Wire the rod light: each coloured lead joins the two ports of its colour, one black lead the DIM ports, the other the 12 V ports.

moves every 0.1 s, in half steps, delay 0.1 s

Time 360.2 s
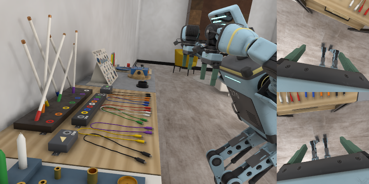C515 R577540566500600500494500600110e593505638 L581542479499600501494499600110e616509413

hold
R500494500e488514497 L500494500e492508501
R502480500e471530489 L502480500e480518502
R500464500e466530482 L500464500e473514505
R500452500500500502500e468520476 L500452500500500502500e475502509
R500446500e478502477 L500446500e478494514
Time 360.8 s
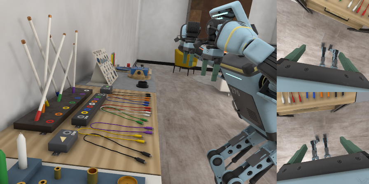C515 R577534566499600500494500600110e589509636 L582536479499600501494499600110e613511414

R500452500e494480485 L500450500e483490512
R500464500e502470496 L500464500e491484509
R500470500e504470498 L500472500e498478504
R500474500500500498500e504470500 L500476500500500498500e502474502
Re504478502 L498486500e504478498
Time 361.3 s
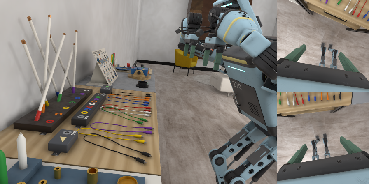C515 R577523566499600500494500600110e587505633 L582524479498600501494499600110e609507416

R498500500
hold
hold
hold
hold
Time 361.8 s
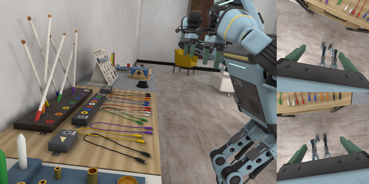C515 R577522566500600500494500600110e587502633 L581523479499600501494499600110e610505416

L500500500 B504501499
B512502497
B523504495
B533506493
B543508491
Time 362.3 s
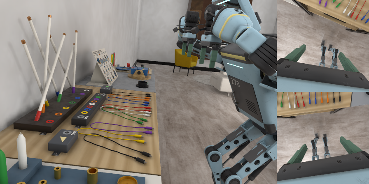C515 R571522565499600500495500600110e583502632 L575523478499600501495499600110e604505415

B551509489
B557510487
B561511486
B564511485
B565511485
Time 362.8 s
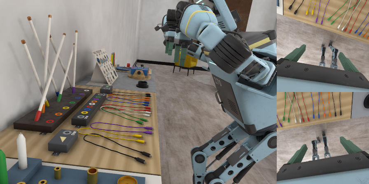C515 R542522563499600500500500600110e559502630 L542523476499600501500499600110e571505412

B564511486
B561511487
B556510487
B549509489
B541508491
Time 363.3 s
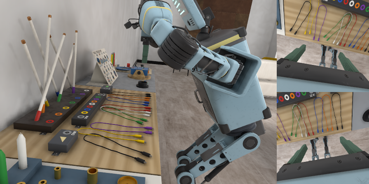C515 R510522563500600500505500600110e531502629 L505524476499600501505499600110e530505411

B532506493
B522504495
B512502497
hold
hold
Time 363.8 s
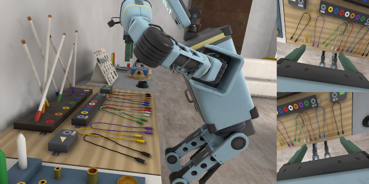C515 R498522563500600500507500600110e517502628 L491524476500600501507499600110e512505410

hold
hold
hold
hold
hold
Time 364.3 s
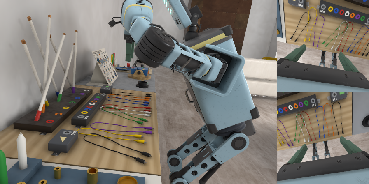C515 R498522563500600500507500600110e517502629 L492523476499600501507499600110e512505410

hold
R508518503499500492495e505502509 L490510481500500502490e514498483
R515540508498502482485e512504519 L478522459498500504471e530496463
R523558511499502472500e515506526 L471534438500500504500e546494451
R529568513498502466491e517510526 L464540428501500506469e555496444
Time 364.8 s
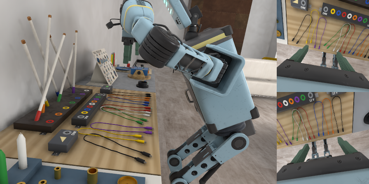C515 R501528564509600499508500600095e519503631 L489527471497600500507500600086e515504407

R530574515496504463500e517514528 L459542421501500506500e556498448
R532574516496504461490e511526523 L459544419499500506478e547512455
R532576516496504461500e504546521 L459544421499500508500
R530576515496504463491e500554516 L462542425499500506494
R530576515496504463500e502558514 L470532440500500504500
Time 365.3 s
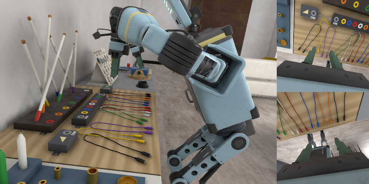C515 R510548568543590495511500599070e522509637 L477538449492600501507500600042e528507393

R530576515496502461490e503560512 L479522457
R528576515494502463500e503558508 L488510479
R529580513494504463491e505562509
R527576513496504463500e504560502
R525572511496502467500e504556498
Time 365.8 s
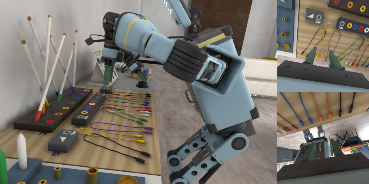C515 R518570572572569490514500599048e523526640 L473543441491600501507500600042e532511390

R519562508496502477500e504542498
R513548506499502490500
R508526503500500496500 L500500500
R502510502
hold
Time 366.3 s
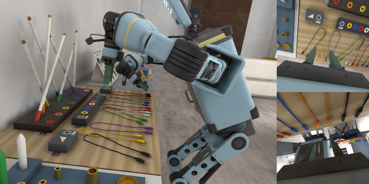C515 R522582574581557488515500599048e524536640 L473543441490600500507500600042e532511390

R500500500
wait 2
R500524496500498500477
R503550492500496500500
R503564492500494500500
R503566494500494502500
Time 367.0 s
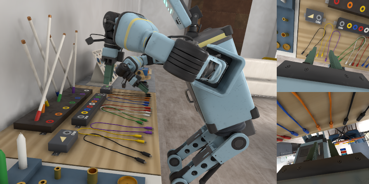C515 R522588573581557489514500599026e523539639 L473543441490600500507500600042e532511390

R502556496
R500542498e497512492
R500522498
R500508500500500500500
R500506500500500500474
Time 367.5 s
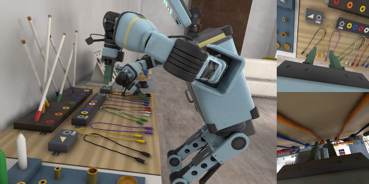C515 R523600572581557491511500599026e522544635 L473543441490600500507500600042e532511390

hold
hold
hold
R500506498
hold
hold
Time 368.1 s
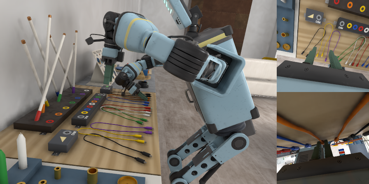C515 R523600573582557492511499599012e521544635 L473543441490600500507500600042e532511390

R496482496499500508500
R493456493500500516500
R489432493501500524500
R487422490503500530500
R478418483504500533500
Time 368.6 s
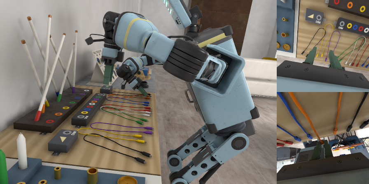C515 R521589571573568492511500599012e522539638 L473543441490600501507500600042e532511390

R469424474504500535500e487438492
R456438463504498535500
R445450452504498537500
R438466443504500537500
R434480438502500538500
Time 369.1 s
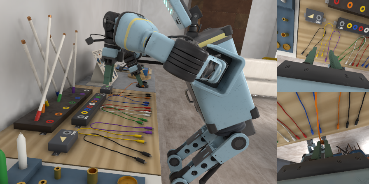C515 R509572561546589496510500600012e518524634 L473543441490600500507500600042e532511390

R434488438502498538500
R432488438504498539500e470464440
R431490436504500539500
R431490436502500538500
R428492442502498538500
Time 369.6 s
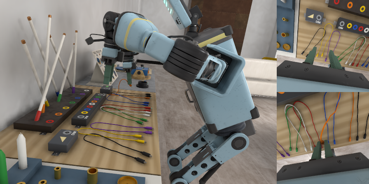C515 R490569544512599499509500600012e509515619 L473543441490600500507500600042e532511390

R425494447504498539500
R421498453504500541500
R416500460502500540500
R413504468502498538500
R410508476502498538500
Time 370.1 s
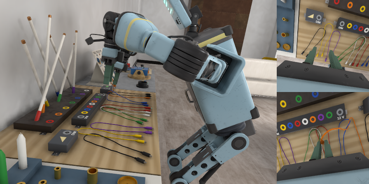C515 R469567531476597502508500600012e505511604 L473543441490600500507500600042e532511390

R411514482502500538500
R415522486502500536500
R429538490503498530500
R446550494501498524500
R470554499500500514500
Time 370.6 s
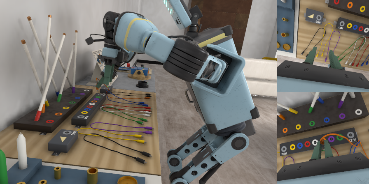C515 R447573526447584504507500600012e503514596 L473543441490600500507500600042e532511390

R488550501
R498532502
R500514502
hold
hold
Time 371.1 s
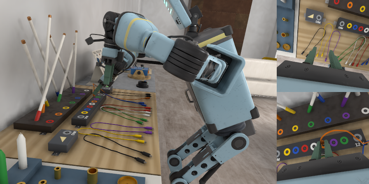C515 R444582526443582504507500600012e502520594 L473543441490600500507500600042e532511390

hold
R504512498
R504524496
R505528494500500502500
R502526496
R502526498
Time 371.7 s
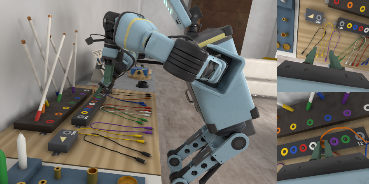C515 R445586526443582504507500600012e502522593 L473543441490600500507500600042e532511390

R500524500
R502528500
R500534500
R500532500
R502524500
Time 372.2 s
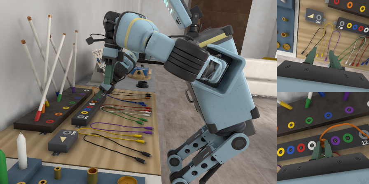C515 R445590525441580504507500600012e502525593 L474543441490600500507500600042e532511390

R502512500
R502502500e500490500
R502498500
hold
hold
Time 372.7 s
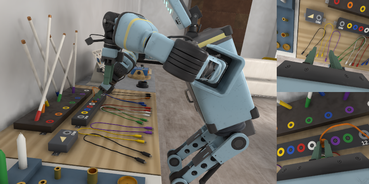C515 R445590525442581504507500600012e502524593 L473543441491600500507500600042e532511390

hold
R502498500500500498511
hold
hold
hold
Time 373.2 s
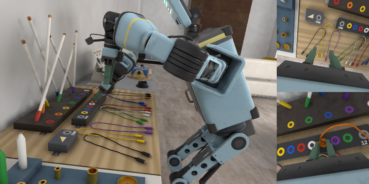C515 R445590525443582504507500600023e502524593 L473543441490600501507500600042e532511390

R502498500
R510480501
R518456500
R526436501501500492500
R532426504500498482504
R537416512497498472500
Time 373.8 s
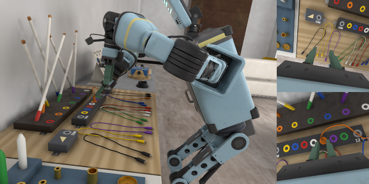C515 R449581526445583504507500600023e502518594 L473543441490600501507500600042e532511390

R542416521498498466505
R554432536498498464500
R566456554498498462500
R571482566498498462500
R572502573498498462504
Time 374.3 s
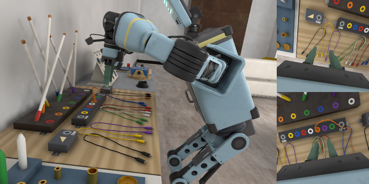C515 R462562533472596501505500600028e505509604 L473543441490600501507500600042e532511390

R572512574500498462500
R572516574500498462500
R572516574500498462500
R572516574500498462504e528518559
R570518574500498462500e532518560
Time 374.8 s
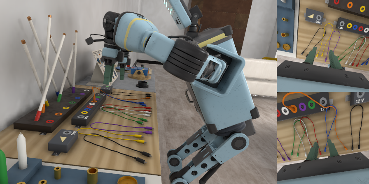C515 R482564553506600500503500600032e511513622 L473543441490600501507500600042e532511390

R572518574500498462500e534522558
R572516574500498462500e536524556
R572516574500498462504e537522550
R570516574500498462500
R570518572500498462500
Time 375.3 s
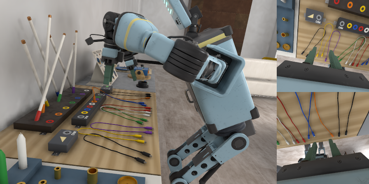C515 R502568573540592500501500600040e521518638 L473543441490600501507500600042e532511390

R572524573500498462500
R569526570502498462504
R560542561502498464500e533518530
R549556552502498468500e522514519
R532552534500498478500e511516509
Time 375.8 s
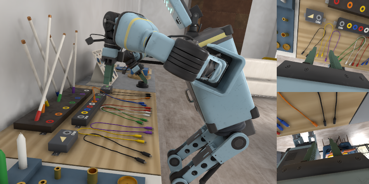C515 R521575592569572501499500600044e532525649 L473543441490600501507500600042e532510390

R520542518501498488500
R507526509
R502512502
hold
hold
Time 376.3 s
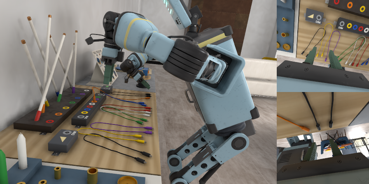C515 R526585597577564502498500600044e534529650 L473543441490600501507500600042e532511390

hold
R500522498500502500481
R501544494
R501554494500504500500
R500554496
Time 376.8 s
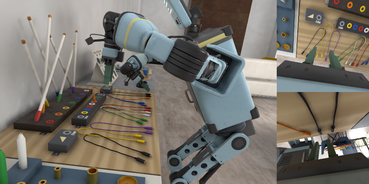C515 R526591596577564501499500600025e533531650 L473543441490600500507500600042e532511390

R500548498
R502538498e495510493
R500520500
R500506500
R500506500500500502475
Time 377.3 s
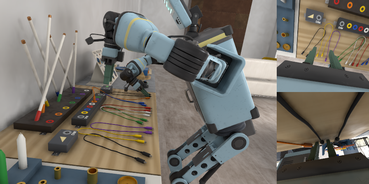C515 R526600596577564500500500600025e532535648 L473543441490600501507500600042e532510390

hold
hold
hold
hold
hold
R495484493499502508500
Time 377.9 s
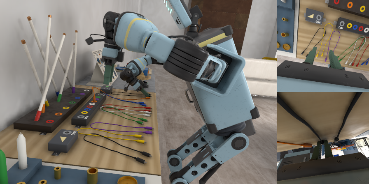C515 R526600596577564500500499600011e532535648 L473543441490600500507500600042e532511390

R489460491498502514500
R481436488500500522500
R476428481501500530500
R467430470500502536500
R462436462500502536500e494456497
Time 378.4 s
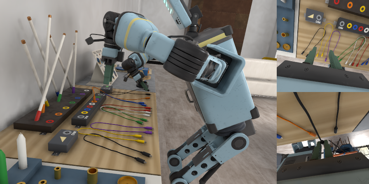C515 R521586592562578500501500600011e534529651 L473543441490600501507500600042e532510390

R455446453500502536500e483460486
R450454446500502536500e476464479
R446464440500502538500e469466470
R447472438500502538500
R442472439500502538500
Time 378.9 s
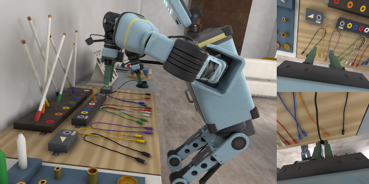C515 R508574578531595499503500600011e529518646 L473543441490600500507500600042e532511390

R440478445502502538500
R431482450502502538500
R424488457500502538500
R419494467502502538500e479486471
R416500477502500540500e483488476
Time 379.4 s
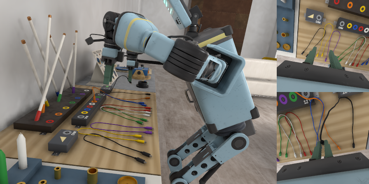C515 R489568564495600500505500600011e520513636 L473543441490600500507500600042e532511390

R415506486502500540500
R412508492502502538500
R412512494502502538500
R412514494502502538500
R416518497502502538500
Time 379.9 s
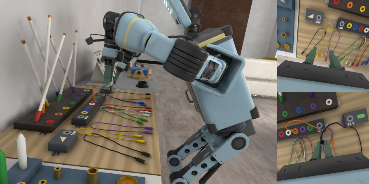C515 R465570561460592502506500600011e516513631 L473543441490600500507500600042e532511390

R422524497502502536500
R436536499503500530500
R450550498502500522500
R470554501501500512500e493528491
R490550503
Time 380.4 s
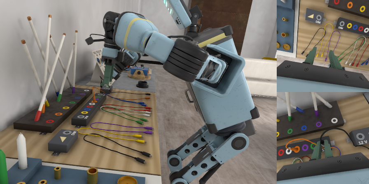C515 R448579560437577504507500600011e513520627 L473543441490600500507500600042e532511390

R500532502
R500514500
hold
hold
hold
R502512500500500502500
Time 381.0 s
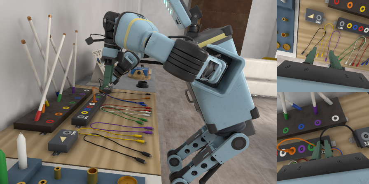C515 R447585560436577504506500600011e512524626 L473543441490600501507500600042e532511390

R504522500500500504500
R502526502
R500524502500500502500
R500530502
R498536502
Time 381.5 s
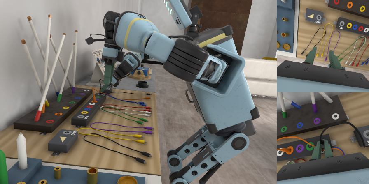C515 R448588560434575504506500600011e512526626 L474542441490600501507500600042e532511390

R498536502
R500528502
R502512502
R502500502
R502498500
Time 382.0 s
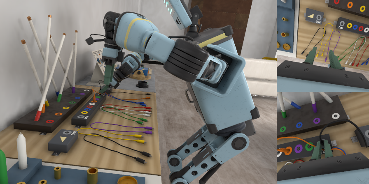C515 R447590560433574504506500600011e512528626 L474543441490600501507500600042e532511390

hold
hold
hold
hold
hold
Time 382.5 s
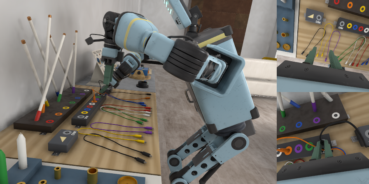C515 R447590560434575504506500600011e512527626 L473543441490600501507500600042e532511390

hold
hold
hold
hold
hold
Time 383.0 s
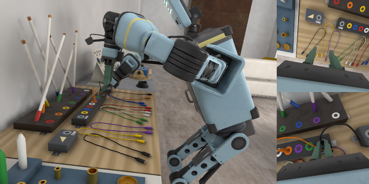C515 R447590560435575504506500600011e512527626 L473543441490600501507500600042e532511390

hold
hold
hold
R502498500500502500512
hold
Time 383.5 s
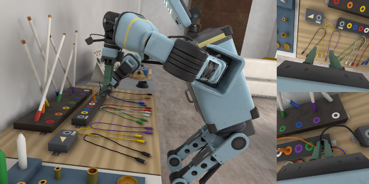C515 R447590560435575504506500600011e512527626 L473543441490600501507500600042e532511390

hold
hold
R500498500
R508482501
R518462500
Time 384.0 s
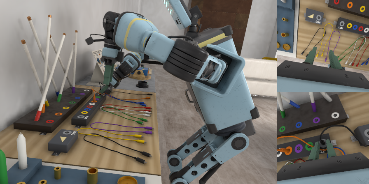C515 R448589560435576504507500600023e512527626 L473543441490600500507500600042e532511390

R526446499501498492500
R530440501500498484503
R532432504499498476500
R533430508500496468500
R541432515498496464500e515446514
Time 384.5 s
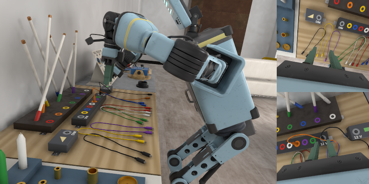C515 R456573561445584503505500600026e514518629 L473543441490600501507500600042e532511390

R550442522498496464503
R559458531498496464500
R564478539500496462500
R567496546500496462500
R567506548500496464503
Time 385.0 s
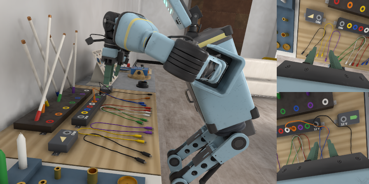C515 R471562568477597500501500600029e520509634 L473543441490600501507500600042e532511390

R567512548500496464500
R567514548500496464500
R567516548500496464500
R567516548502496462504e523508525 Le500500500
R565514548502496462500
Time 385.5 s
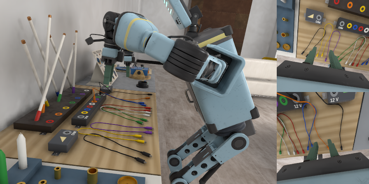C515 R489565581511599500497501600036e527512644 L473543441490600501507500600042e532511390

R565512548502496464500
R565514548502496464500
R565514548502496464503
R567514546504496464500
R567516546504496464500e522516519
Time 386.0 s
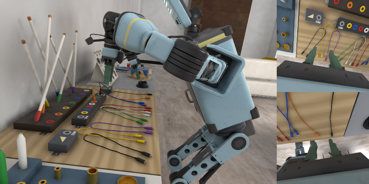C515 R508569594543590502494501600039e534516650 L473543441490600501507500600042e532511390

R565522546504496464500e524514519
R561528545504496464503
R554540538504496466500e509516507
R547552533504498466500e502518502
R532548522503498476500e498516500
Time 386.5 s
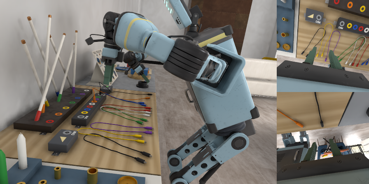C515 R525577606570571507490500600042e539521654 L473543441491600500507500600042e532510390

R519542512501498488500
R509528507 L500500500
R504512502
hold
hold
